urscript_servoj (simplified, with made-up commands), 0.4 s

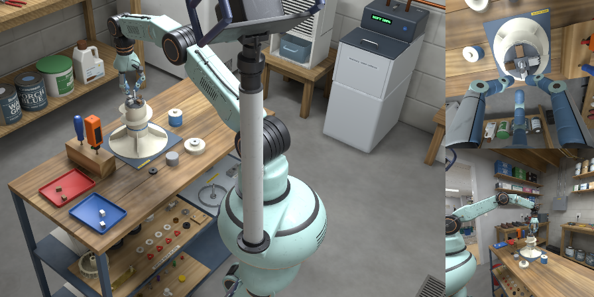R joints 24 53 49 2 76 -60, 596 -271 1010, -5 2 -100, 82 57 -4, 23, tips 0 -19 146, 17 10 147, -17 9 146. Torso joints 311. Base. Camera -331 1098 2045, 29 -72 -63, -92 -40 3
servoj([0.4228, 0.9314, 0.8529, 0.0290, 1.3313, -1.0390])
rq_move(214)
set_thumb([0.000, -0.019, 0.146])
set_index([0.017, 0.010, 0.147])
set_middle([-0.017, 0.009, 0.146])
set_torso([0.311])
set_base([0.000, 0.000, 0.0000])

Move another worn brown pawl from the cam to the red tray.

servoj([0.4591, 0.8680, 0.9578, 0.0583, 1.2508, -0.3007])
set_thumb([0.000, -0.020, 0.146])
set_index([0.017, 0.009, 0.147])
